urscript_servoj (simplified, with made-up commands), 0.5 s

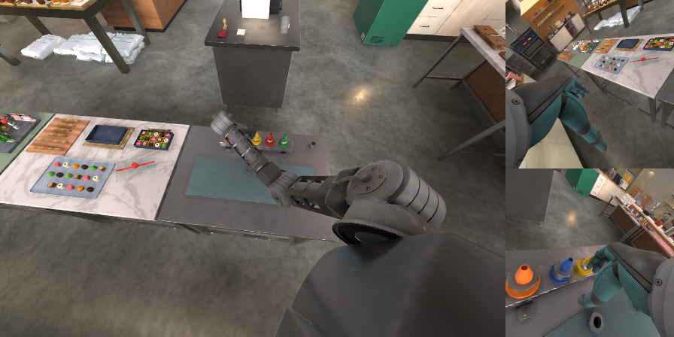R joints 24 7 16 78 -38 -105 88, 503 -504 121, 1 0 -100, -42 -91 0, 58, tips 15 10 124, 23 83 125, 6 83 125, -10 40 66. L joints 50 50 -26 114 51 -98 35, 553 292 438, 0 0 -100, -100 0 0, 96, tips 15 12 123, 21 -106 124, 4 -106 125, -13 -107 122. Torso joints 497. Base. Head -60 62. Camera 193 -56 818, 24 -41 -88, -86 -50 0
right: servoj([0.4205, 0.1288, 0.2747, 1.3623, -0.6632, -1.8267, 1.5392])
right: rq_move(102)
right: set_thumb([0.015, 0.010, 0.124])
right: set_index([0.023, 0.083, 0.125])
right: set_middle([0.006, 0.083, 0.125])
right: set_ring([-0.010, 0.040, 0.066])
left: servoj([0.8717, 0.8700, -0.4490, 1.9847, 0.8896, -1.7128, 0.6067])
left: rq_move(0)
left: set_thumb([0.015, 0.012, 0.123])
left: set_index([0.021, -0.106, 0.124])
left: set_middle([0.004, -0.106, 0.125])
left: set_ring([-0.013, -0.107, 0.122])
set_torso([0.497])
set_base([0.000, 0.000, 0.0000])
set_head([-1.0424, 1.0798])

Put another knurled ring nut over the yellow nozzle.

right: servoj([-0.0316, 0.2249, 0.0628, 1.7329, -0.4126, -1.6038, 1.3817])
left: servoj([0.8728, 0.8700, -0.4494, 1.9831, 0.8883, -1.7118, 0.6050])
set_base([0.000, 0.000, 0.0003])
set_head([-1.0411, 1.0795])
